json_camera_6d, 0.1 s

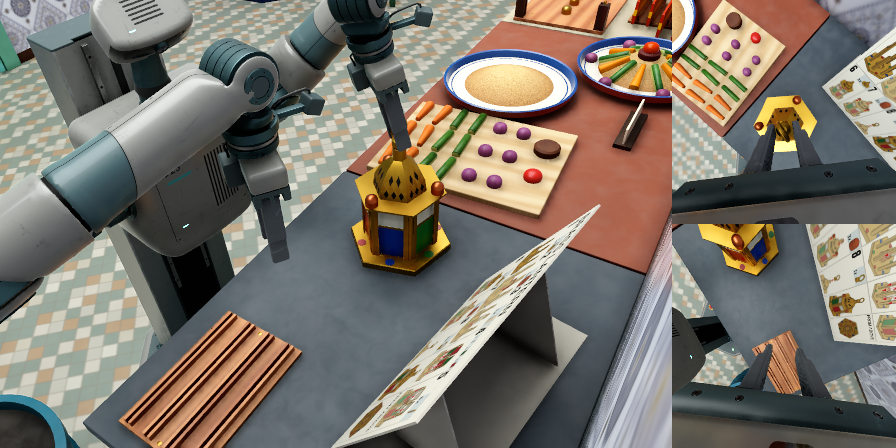R -88 24 810, 8 74 67, 35 61 -71, 42. L 108 -151 974, 30 66 69, 27 64 -73, 31. Base. Camera 794, -8 -74 -67
{"right": {"position": [-0.088, 0.024, 0.810], "rotation": [0.934, -0.291, 0.206, 0.347, 0.612, -0.711], "gripper": 0.042}, "left": {"position": [0.108, -0.151, 0.974], "rotation": [0.915, -0.403, -0.018, 0.265, 0.635, -0.725], "gripper": 0.031}, "base": [0.000, 0.000, 0.000]}

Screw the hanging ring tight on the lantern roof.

{"right": {"position": [-0.087, 0.024, 0.810], "rotation": [0.934, -0.290, 0.207, 0.347, 0.611, -0.711], "gripper": 0.042}, "left": {"position": [0.110, -0.150, 0.976], "rotation": [0.955, -0.276, 0.107, 0.265, 0.635, -0.725], "gripper": 0.031}, "base": [0.000, 0.000, 0.000]}
